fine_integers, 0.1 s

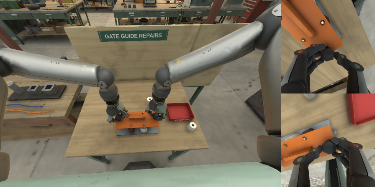R 418 -109 968, 0 1 -100, -27 -96 -1, 32, tips 0 -23 144, 23 18 145, 0 27 147, -23 17 145. L 416 112 968, 0 1 -100, -73 68 1, 32, tips 0 24 144, 23 -17 145, 0 -26 146, -23 -17 145. Base. Camera 133 -5 1523, 64 -4 -77, -6 -100 0
41780,-10939,96833,-31071,4248,8,3159,0,-2262,14409,2303,1769,14492,0,2667,14709,-2303,1682,14507,41600,11183,96778,-12533,28771,108,3176,0,2387,14400,2303,-1673,14487,0,-2560,14646,-2303,-1723,14528,0,0,0

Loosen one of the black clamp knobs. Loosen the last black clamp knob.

41393,-10830,96859,-31190,-3260,44,1666,0,-1403,14127,2303,1746,14496,0,1467,14409,-2303,1582,14507,41716,11165,96807,-17761,25805,66,1715,0,1667,14190,2303,-1661,14492,0,-1572,14467,-2303,-1751,14528,-17,15,2
